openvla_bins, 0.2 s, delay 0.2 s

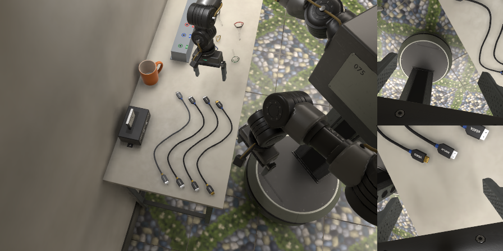R 92 -211 1276, 17 59 79, -91 -22 36, 110. L 191 90 906, 3 41 91, -52 -77 37, 110. Camera 1203, -3 -41 -91

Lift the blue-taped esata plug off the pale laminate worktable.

121 140 124 133 106 100 255 128 128 128 128 128 128 255
